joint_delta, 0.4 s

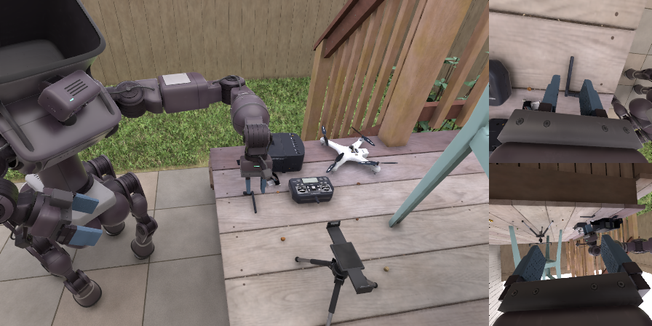R joints 82 73 0 136 -93 77 8, 651 -160 973, 41 65 -64, -88 47 -8, 94. L joints 112 84 -57 102 91 -77 -4, 803 268 835, 18 -21 -96, -76 -65 0, 35. Torso joints 12. Camera 1159 -308 1483, -44 64 -63, 81 59 2

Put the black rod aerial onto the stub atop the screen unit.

R500500500500500500500500 L480460465473464546511500
